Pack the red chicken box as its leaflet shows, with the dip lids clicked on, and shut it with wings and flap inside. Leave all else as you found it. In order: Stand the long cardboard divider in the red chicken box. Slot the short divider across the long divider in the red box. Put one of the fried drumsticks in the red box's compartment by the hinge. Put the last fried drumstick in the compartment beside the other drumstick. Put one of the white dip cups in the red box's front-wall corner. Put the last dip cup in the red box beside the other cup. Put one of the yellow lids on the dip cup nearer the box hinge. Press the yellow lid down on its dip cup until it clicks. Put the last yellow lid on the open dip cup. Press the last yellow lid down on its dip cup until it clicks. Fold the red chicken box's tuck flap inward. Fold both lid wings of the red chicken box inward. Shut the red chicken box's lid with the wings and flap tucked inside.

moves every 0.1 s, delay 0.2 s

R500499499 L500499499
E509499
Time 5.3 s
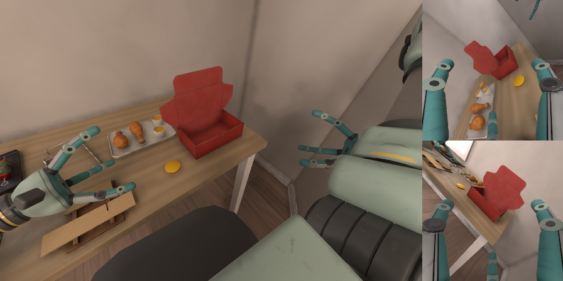C543 R570575330412511547546490588142t500418647i571541647m429541647e595506321 L439570307566508575570530435142t500582647i571459647m429459647e369595207 E471543

E532496
E565491
E600486
E628483
E645481
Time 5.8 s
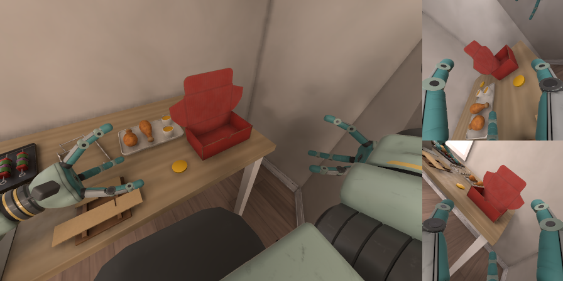C542 R579575323417511555554491583142t500418647i571541647m429541647e603507311 L446571312572509568564530429142t500582647i571459647m429459647e367595220 E476542

E647480
E634482
R499498499 E608485
E572490
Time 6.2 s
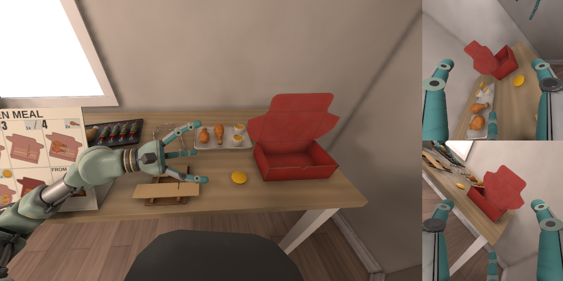C538 R616577267458511590590491543142t500418647i571541647m429541647e630508245 L497572327597508521517530406142t500582647i571459647m429459647e381596290 E507538

hold
hold
hold
hold
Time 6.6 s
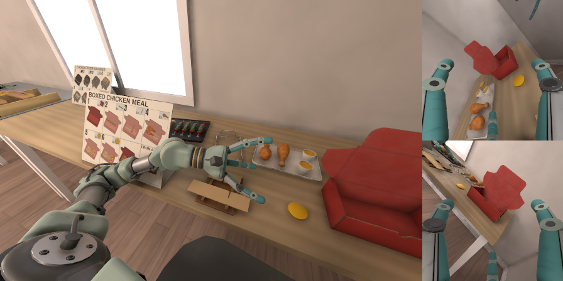C535 R621578222494511599599491507142t500418647i571541647m429541647e626509196 L533573321598508483482530406142t500582647i571459647m429459647e411598329 E529535

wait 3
R499497499 L499497499
R499493499e500495501 L499493499e500495500
R499487499e500488501 L499487499e500488500
R499480499e501481501 L499480499e500481500
